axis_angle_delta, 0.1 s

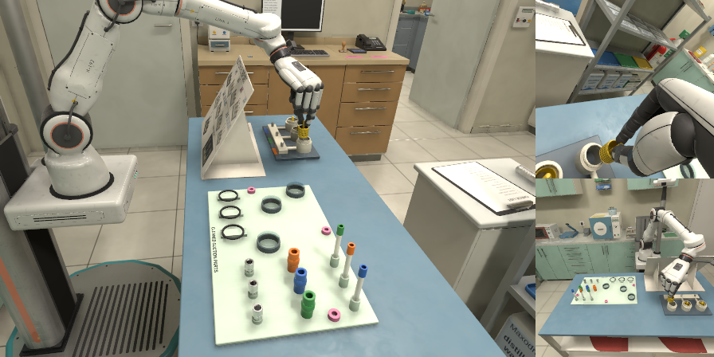R 735 73 131, 5 -6 -100, 65 -76 7, 0, tips 21 53 177, 23 77 179, 9 64 89, -15 61 79, -31 59 72. Base. Camera 440 -939 541, 15 84 -52, 99 -16 4

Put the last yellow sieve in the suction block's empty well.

position: -0.1 0.3 -0.1; rotation: 0.54 0.83 0.14 0.4; gripper: 0.0; thumb: 0.1 1.2 -0.4; index: 0.2 -1.2 -0.4; middle: 0.0 0.0 0.0; ring: 0.0 0.1 0.0; little: 0.1 -0.1 0.1
base: 0.0 0.0 0.0
